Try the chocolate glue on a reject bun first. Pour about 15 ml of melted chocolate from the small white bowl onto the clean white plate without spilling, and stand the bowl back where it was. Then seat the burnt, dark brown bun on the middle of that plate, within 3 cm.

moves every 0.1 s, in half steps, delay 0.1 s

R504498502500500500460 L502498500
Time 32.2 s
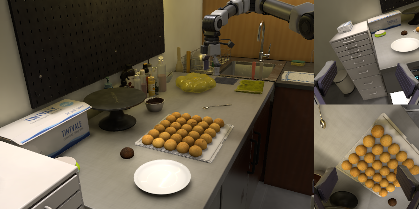C522 R559594571500600500527500404096e618520620 L568592359413509548548533581096e648515333

R508502498496504496460
R514510494490512490460
R520518485483524480472
R525522479477536473500
R523522473473544469500
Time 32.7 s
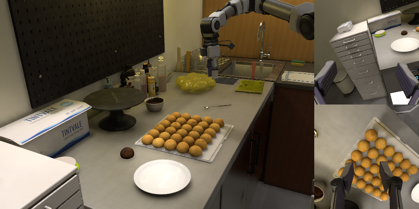C522 R562597569509599492516490402046e617520620 L568592360413510548548533581096e648515333

R519520471471548469500
R511516474471552469500
R505512474471554469500
R497510476473554469500
R487508478475556471500
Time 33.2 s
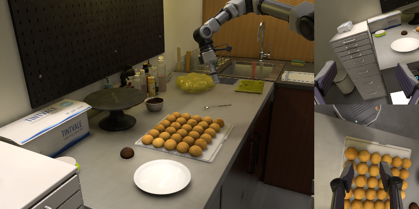C522 R564601562524590464473470408045e614521619 L568592359413510548549533581096e648515333

R479506483477558471500
R472506487479558473500
R466506493481558473500
R458508499481560475500
R452510507481562475500
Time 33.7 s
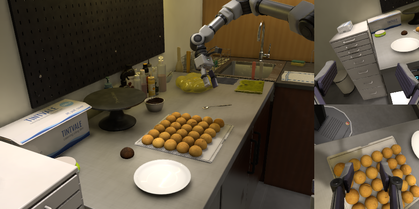C522 R557604558519573434423470444045e610521617 L568592359413510548549533581096e648515333

R448512514483562476500
R443514522485562476500
R439516530487562476500
R437518540487562478500
R435520548487564480500
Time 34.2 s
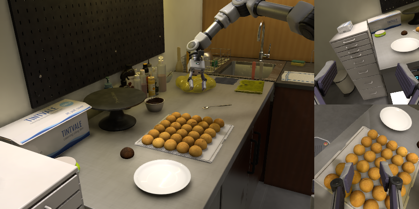C522 R542608563494562421401485496045e606524615 L568592360413510548548533581096e648515333

R438520556489564480500
R438522564489564480500
R438526574489566480500
R440528582491566482500
R445528590492566484500
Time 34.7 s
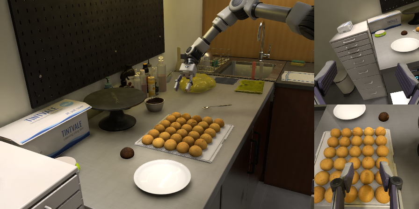C522 R525614579462558428413505549045e602527614 L568592360413510548549533581096e648515333

R451526595492566486500
R466520577494550490500
R485508540498526494500
hold
hold
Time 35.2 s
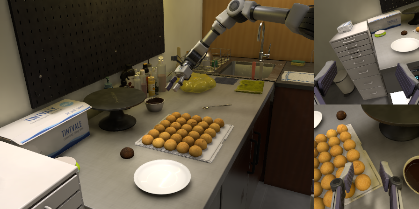C522 R516620596442559443440516578045e600531613 L568592360413510548549533581096e648515333

hold
hold
hold
R506496498
R508494496
hold
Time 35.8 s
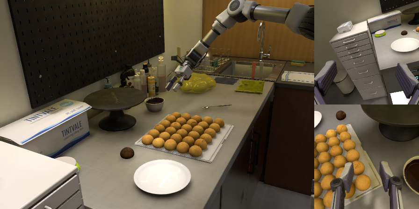C522 R516620596442559444440515578045e601530613 L568592360413510548549533581096e648515333

hold
hold
R487506542498526496500
R475518587494550492500
R473524615492564490500
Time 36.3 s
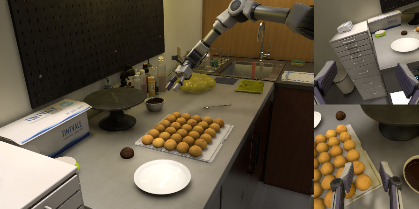C522 R515620598440559446444516581045e602531614 L568592360413510548549533581096e648515333

R477522619492564490500
R483518617492562492500
R489514608492558494500
R496510584494546496500
R502504562498534498500
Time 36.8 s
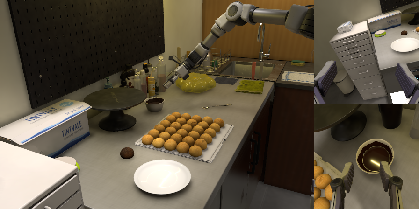C522 R510625626425561477492526596045e599535612 L568592360413510548549533581096e648515333

R503500534500520500500
hold
hold
hold
R492512498500502500500
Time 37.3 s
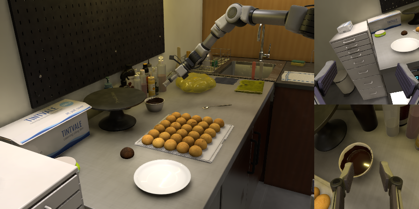C522 R509627634422562488507528596045e599536612 L568592360413510548549533581096e648515333

R478528501500504500500
R462550499502508500500
R452562497502510500500
R454562495502510500500
R462552497500510500500
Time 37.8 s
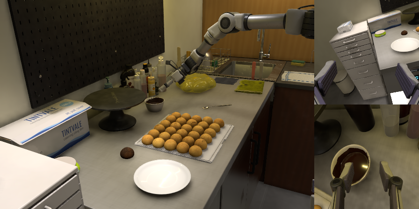C522 R503635635422562491511528595046e586546602 L567592360413510548548533581096e648515333

R474538499500508502500
R482528499500506502500
R492512498
R498502498
hold
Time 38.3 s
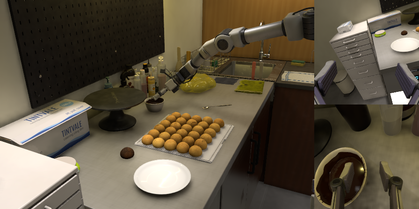C522 R496645634422562495516528595046e582563593 L568592360413510548548533581096e648515333

hold
hold
R502496498500502500460
R502496498500500500460
R502496498500500500460
R504498498500500500466
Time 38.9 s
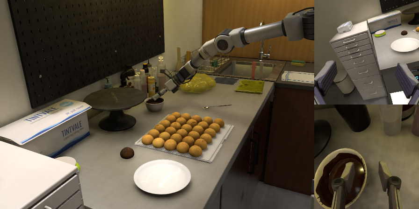C522 R495645634421562496517528594034e582563593 L568592360413510548549533581096e648515333

hold
hold
hold
hold
R504478500
R504454500
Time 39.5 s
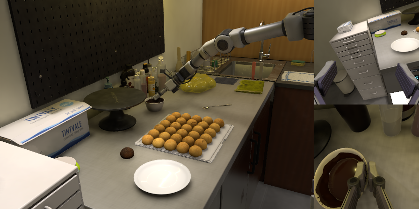C522 R495645634421562496517528595005e582563593 L568592360413510548549533581096e648515333

R504422496500498502500
R508406488500494502500
R511424470498482502500
R515454456498472502500
R514482446498468500500
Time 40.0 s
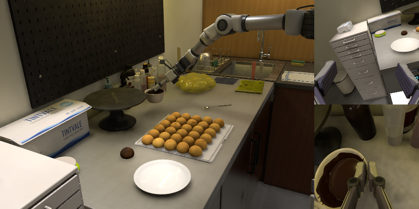C522 R496630632422562493512527595005e584543600 L568592360413509548549533581096e648515333

R512492444500466500500
R514496438498466500500
R516494435498466502500
R516494429498466502500
R514494428498466502500
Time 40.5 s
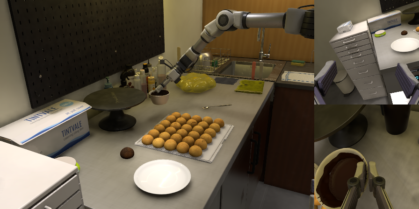C522 R498629620426562473488527596005e585540601 L567592360413510548549533581096e648515333

R512494422498464500500
R510496418498464500500
R507496414498466500500
R505496408498466500500
R503494400500466500500
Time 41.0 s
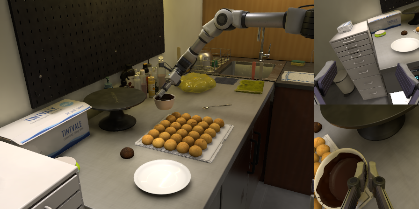C522 R501629601437562453461527588005e582539597 L567592360413510548549533581096e648515333

R499492392500466500500
R493492386498468500500
R491492382498470500500
R489494384500474500500
R487492384500478500500
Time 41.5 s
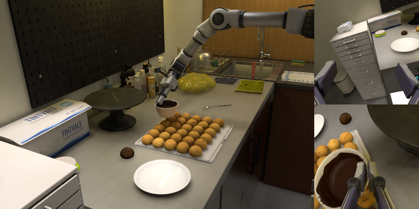C522 R499629573454562436436527572005e574537586 L568592360413510548548533581096e648515333

R487492384498482500500
R487492386498484500500
R487494388498486500500
R487496390500488500500
R489498390500490498500
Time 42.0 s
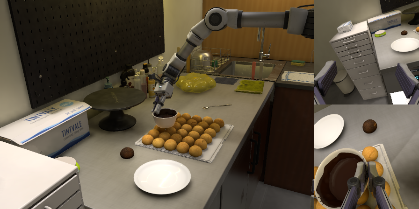C522 R495628544465562430426527561005e565535569 L568592359413510548548533581096e648515333

R491498388498490498500
R493496390498492500500
R495498392
R497498392500496500500
R499498392
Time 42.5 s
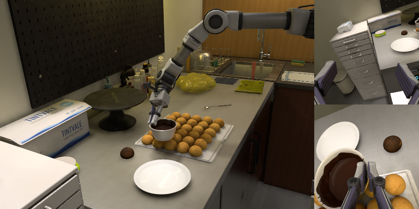C522 R492629516470562428421527556005e560535551 L567592359413510548549533581096e649515333

R501496392498498500500
R503498392498498500500
R505498394
R507498394
R505498400500500504500
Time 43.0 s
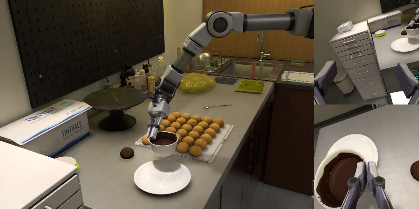C522 R491629489472562427420527554005e559536533 L568592359413510548548533581096e649515333

R501498410500500508500
R486498442501500518500
R473498473503502526500
R464498495503502532500
R464500501503500534500
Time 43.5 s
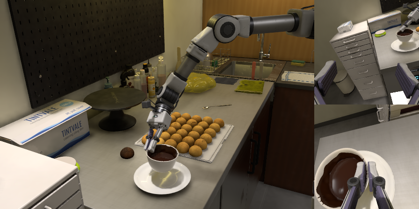C522 R489630469465560428418517554005e560538519 L568592359413509548548533581096e649515333

R464500505503500532500
R468498505505500530500
R474496505503502526500
R482496505503502520500
R492496506
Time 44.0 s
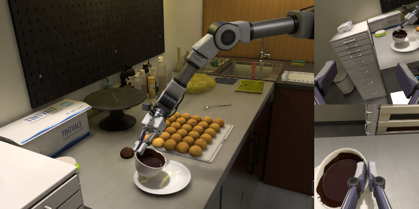C522 R481631469452553430416495554005e561544518 L568592359413510548549533581096e649515333

hold
R502494506498500500500
hold
hold
hold
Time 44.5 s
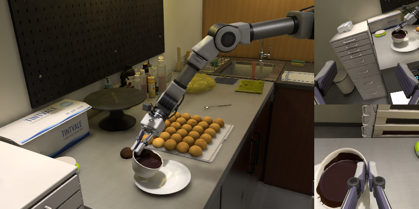C522 R479631469448550431417489554005e561546518 L568592359413509548549533581096e649515333

hold
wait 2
R504496504
R502498506
hold
R504496506
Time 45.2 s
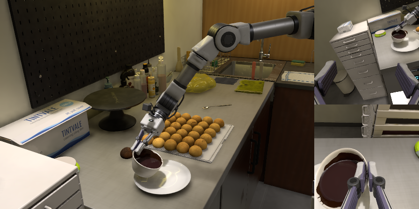C522 R479631469448550431417489554005e561546518 L568592359413509548549533581096e649515333

hold
hold
hold
R508494504500500508500
R510492506500500516500
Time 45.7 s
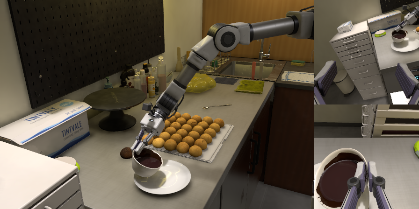C522 R479631470448550431417489554005e561546518 L568592359413509548549533581096e649515333

R516488508503500524500
R518488507503500526500
R516488508503500526500
R512490508503500520500
R508492506502500512500
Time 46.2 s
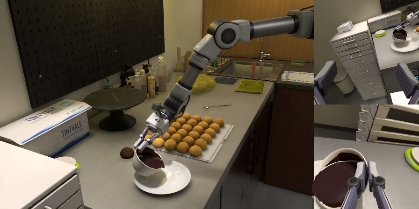C522 R481629471439541432421472554005e561543517 L568592359413509548549533581096e649515333

hold
hold
hold
hold
hold
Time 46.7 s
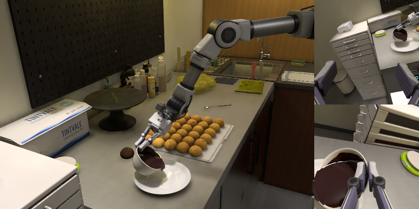C522 R482628471437538433422467554005e561542517 L568592359413509548549533581096e649515333

hold
hold
hold
hold
hold
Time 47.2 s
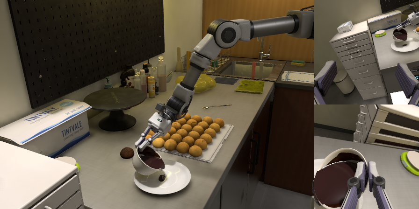C522 R482628471437538433422467554005e561542517 L568592359413509548549533581096e649515333

hold
hold
R504494502500500504500
R506494502500500506500
R506494502
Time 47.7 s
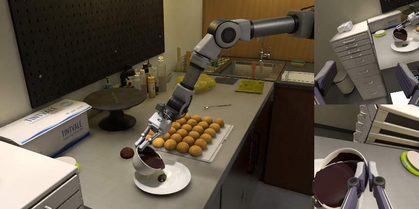C522 R482628471437538433423466554005e561542517 L568592359413509548549533581096e649515333

hold
hold
hold
hold
hold
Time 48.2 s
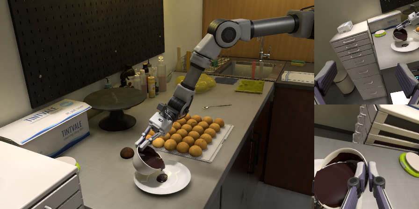C522 R482628471436537433423465554005e561542517 L568592359413509548549533581096e649515333

hold
hold
hold
hold
hold
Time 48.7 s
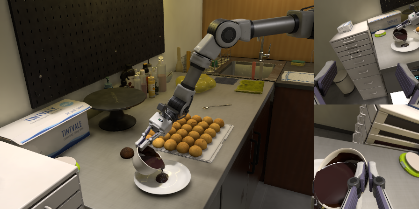C522 R482628471436537433423465554005e561542517 L568592359413509548549533581096e649515333

hold
hold
hold
hold
hold
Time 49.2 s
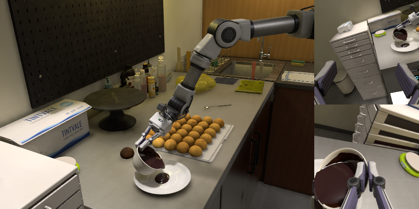C522 R482628471436537433423465554005e561542517 L568592359413509548549533581096e649515333

hold
hold
hold
hold
hold
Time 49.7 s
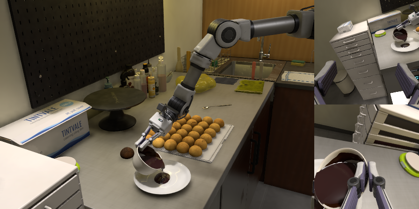C522 R482628471436537433423465554005e561542517 L568592359413509548549533581096e649515333

hold
hold
hold
hold
R498500504498500492500
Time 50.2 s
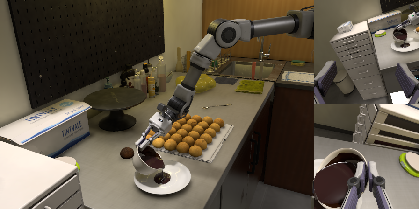C522 R482628471436537433423465554005e561542517 L568592359413509548549533581096e649515333

R494504504495500482500
R490506504493498474500
R490506504493500470500
R490506506495500472500
R494504504497500476500
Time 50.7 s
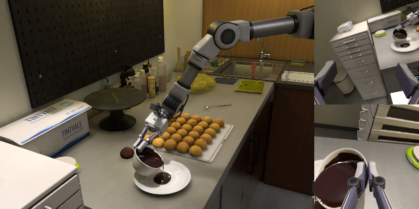C522 R480630471443544431418479554005e560544519 L568592359413510548549533581096e649515333

R498502504498500486500
R500498502498502494500
hold
R504496502
hold
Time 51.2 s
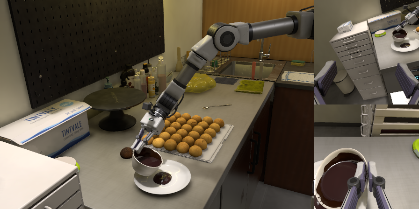C522 R479631472448550431417489555005e560545519 L568592359413509548549533581096e649515333

hold
hold
hold
hold
hold
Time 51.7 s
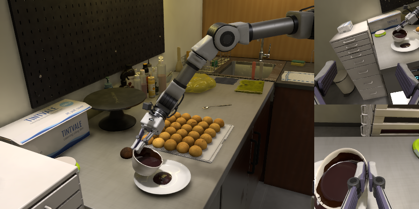C522 R479631472448549431417489555005e560545519 L568592359413509548549533581096e649515333

hold
hold
hold
R512496504498500492500
R522494503498500484500
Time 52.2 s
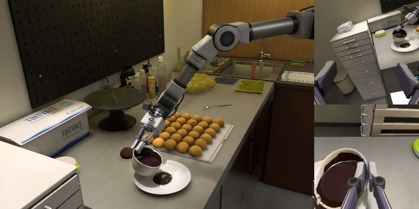C522 R479631472448549431417489555005e560545519 L568592359413509548549533581096e649515333

R532494503495500474500
R540494503495500468500
R544494505493500464500
R546494511493500464500
R543494525493498466500
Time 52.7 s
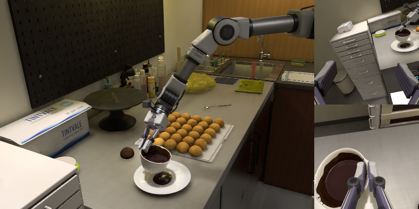C522 R486630472459557429417509555005e560539520 L568592359413509548549533581096e649515333

R535494545495498470500
R518494575495500480500
R503494602498502490500
R497496614
R497494618
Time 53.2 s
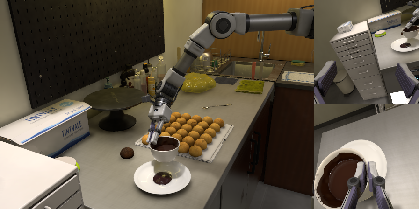C522 R492629482471562427420527554005e559535530 L568592359413509548549533581096e649515333

R501494616500502500500
R503494616500504500500
R507496616500506500500
R507494618498506500500
R509494618498506500500
